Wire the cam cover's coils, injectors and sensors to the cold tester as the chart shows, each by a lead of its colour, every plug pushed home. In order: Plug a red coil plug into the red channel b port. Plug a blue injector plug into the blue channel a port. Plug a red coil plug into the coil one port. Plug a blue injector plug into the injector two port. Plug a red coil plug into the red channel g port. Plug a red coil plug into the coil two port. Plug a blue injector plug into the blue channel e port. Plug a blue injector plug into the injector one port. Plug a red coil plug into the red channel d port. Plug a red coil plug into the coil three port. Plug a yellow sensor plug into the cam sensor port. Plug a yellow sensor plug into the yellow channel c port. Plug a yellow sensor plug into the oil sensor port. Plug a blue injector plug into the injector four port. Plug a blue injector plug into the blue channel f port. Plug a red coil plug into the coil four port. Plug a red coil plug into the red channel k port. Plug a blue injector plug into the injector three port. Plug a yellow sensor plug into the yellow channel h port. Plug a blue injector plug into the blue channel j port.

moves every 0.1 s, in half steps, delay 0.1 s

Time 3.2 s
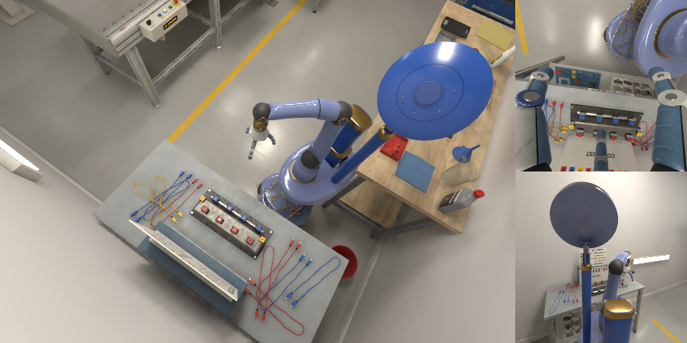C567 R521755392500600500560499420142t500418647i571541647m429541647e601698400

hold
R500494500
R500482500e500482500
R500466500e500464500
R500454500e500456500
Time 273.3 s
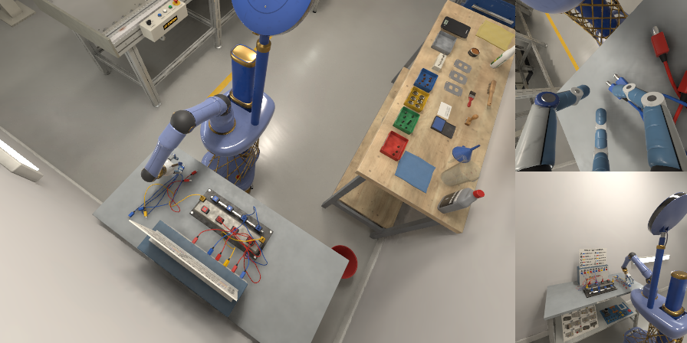C567 R410816388521580556483560422040t500472647i524514646m476514646e441710388

R498518502
R498512500
R496508504i500503501
R490506506i500505502
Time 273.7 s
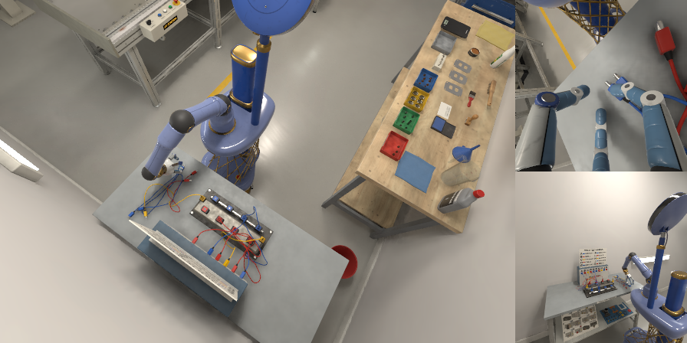C567 R409819388521581555483559421038t500472647i524509645m476514646e440711388

R480504510i501506502
R472504512i501507503
R470504514i501508503
R472500512i501508503
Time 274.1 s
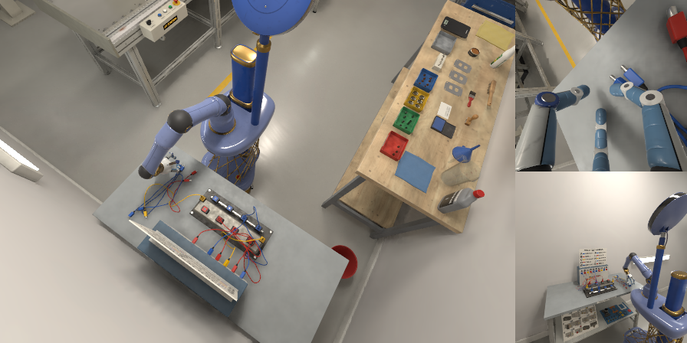C567 R405819390522581555483559421038t500472647i524510646m476514646e438712388

R482488508i500504501
R492478500i499499499
R504480480512496502500
R514488460524492502500
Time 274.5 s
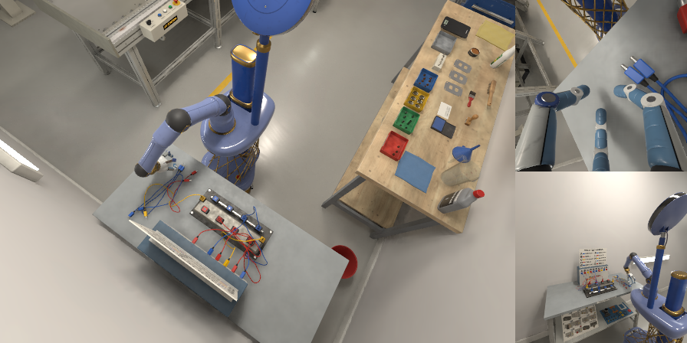C567 R401817391521580556483560421040t500472647i524516647m476514646e436711390

R521496444530490502500
R519498446528490502500
R512500466518494502500
R506500488
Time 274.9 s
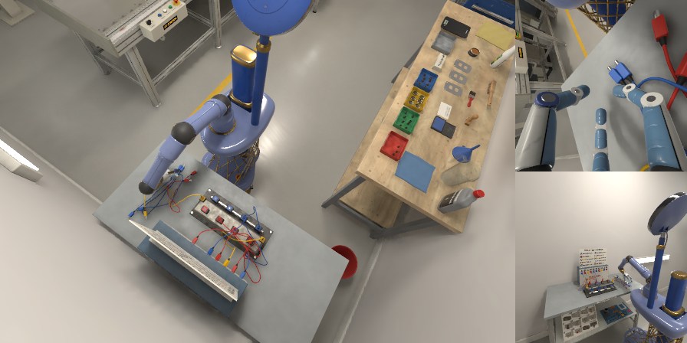C567 R405815381515568572487573433040t500472647i524515647m476514646e440721381

hold
hold
R502498504490508508500
R506496506480518514500
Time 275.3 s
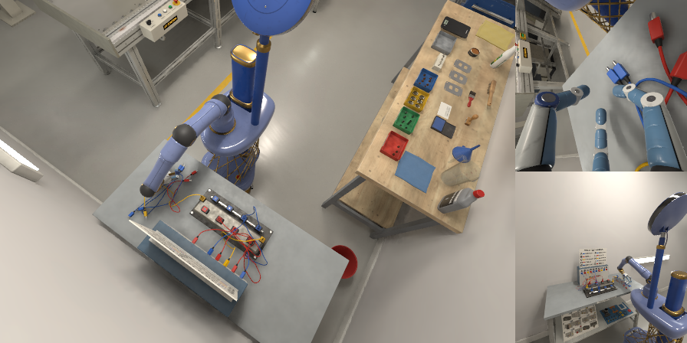C567 R405815380515568572486574434040t500472647i524515647m476514646e441723379

R508496508476520516500
R506498508476520518500
R508496508476520518500
R508496508476520518500
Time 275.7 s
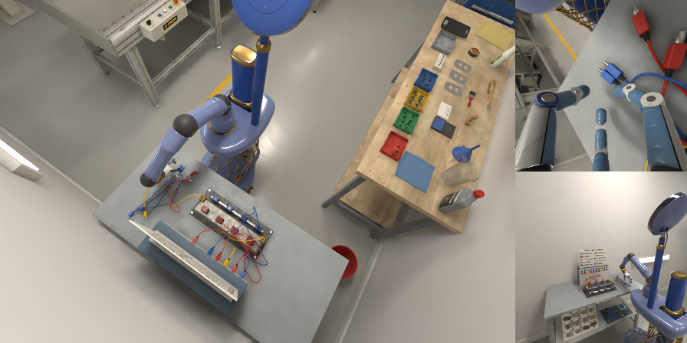C567 R407815382515581557466558426040t500472647i524514647m476514646e443713385

R508498508476520516500
R508500508476518516500
R510500508476518518500
R510500510476520518500
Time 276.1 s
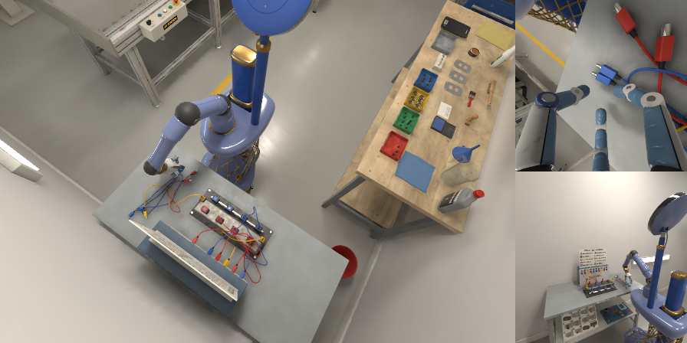C567 R409816383511591539449539423040t500472647i524514647m476514646e447703392

R510500510476520518500
R510502510476520518500
R512502508476520516500
R512502508476520516500
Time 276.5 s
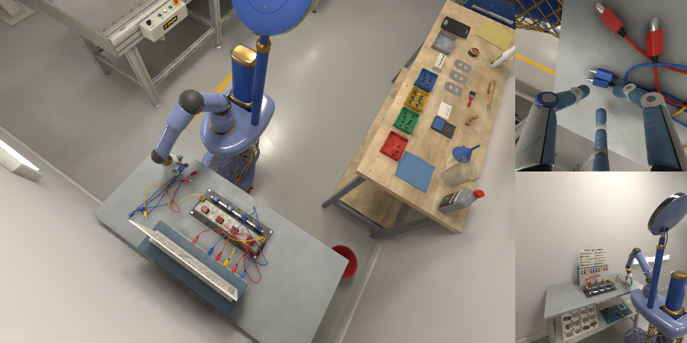C567 R411817385503598521434517427040t500472647i524514647m476514646e451694400

R510504510476518518500
R510506510478518516500
R508502506486510510500
hold
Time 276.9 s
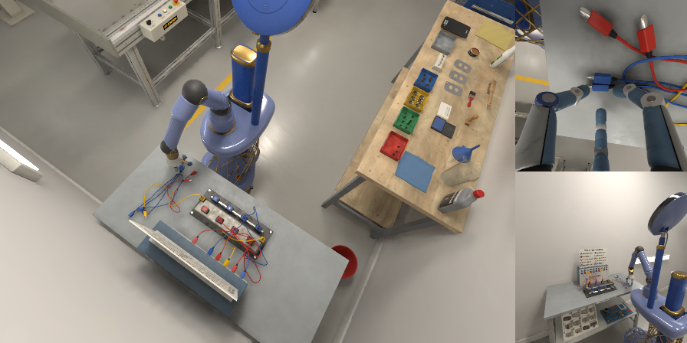C567 R413818386493600504423497436040t500472647i524514647m476514646e455689407

R500500500500500500500
hold
R500502500
R500510500
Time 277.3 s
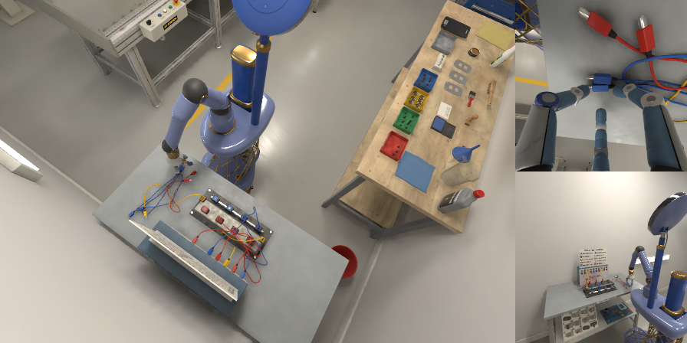C567 R413818386492600503423496436040t500472647i524514647m476514646e455688408

R500518500
R500518500
R500514500
R498510500
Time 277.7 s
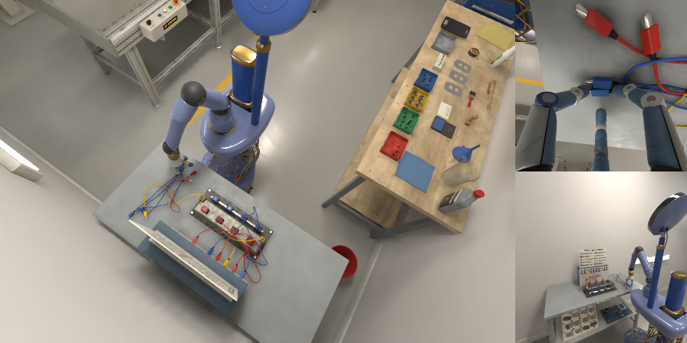C567 R413821386492600504423496436040t500472647i524514647m476514646e454690406

R496506502
R492506504i501500500
R486508506
R480506508
